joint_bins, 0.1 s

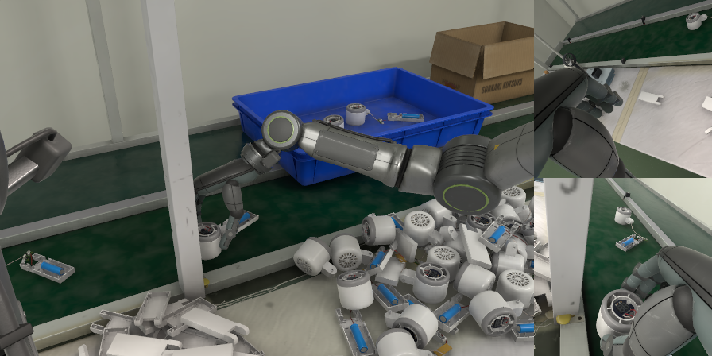R joints 35 25 65 53 -62 -12, 797 -308 67, 4 37 -93, 97 22 13, 49, tips 21 25 148, 25 93 149, 4 91 149, -14 84 145, -33 86 130. L joints 50 21 104 19 -114 18, 728 266 332, 0 0 -100, -100 0 0, 114, tips 18 13 147, 25 -124 148, 5 -125 149, -15 -125 145, -33 -123 122. Torso joints 743. Camera 424 384 630, 30 -82 -49, -94 -33 -2

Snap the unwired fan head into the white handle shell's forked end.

128 123 129 113 134 146 77 128 128 128 128 128 128 128 128 128 128 128 128 128 128 128 128 128 128 128 128 128 255 128 128 128 128 128 128 128 128 128 128 128 128 128 128 128 128
